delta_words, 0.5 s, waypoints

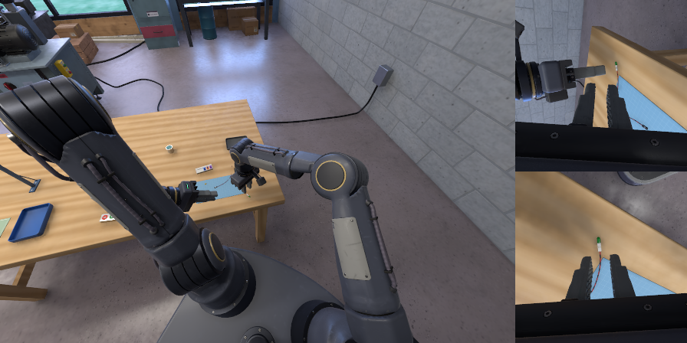R -45 670 413, 0 100 0, -67 0 -75, 20. L -160 592 331, 77 54 34, -50 84 -21, 13. Camera 1534, 0 80 60, 100 0 0

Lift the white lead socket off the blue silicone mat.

R left 2 down 54 away 5 tipaway 0 L right 2 down 1 near 2 ccw 1 tipright 1
